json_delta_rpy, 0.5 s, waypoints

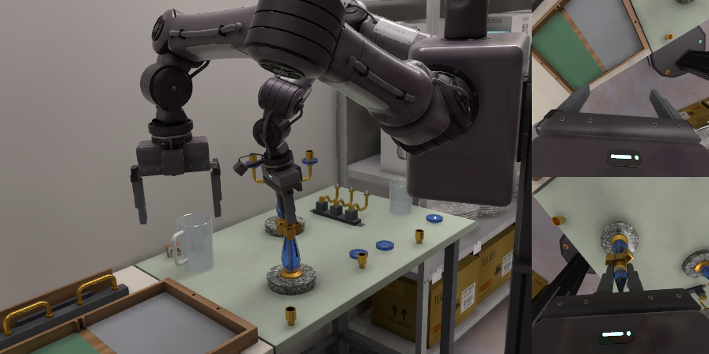R 418 -11 172, -9 -11 -99, 76 -65 1, 22. L 440 359 318, 0 0 -100, -84 -55 0, 110. Base. Camera -75 1038 638, 44 -85 -30, -89 -44 -6

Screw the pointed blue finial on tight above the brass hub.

{"right": {"position": {"x": -0.9, "y": 1.8, "z": 0.0}, "rotation": {"roll": 1.6, "pitch": -1.2, "yaw": 0.0}, "grip": 0.31}, "left": {"position": {"x": 0.3, "y": 0.2, "z": 0.1}, "rotation": {"roll": 0.2, "pitch": -0.1, "yaw": -0.2}}, "base": {"forward": 0.1, "left": 0.3, "turn_left": 0.0}}
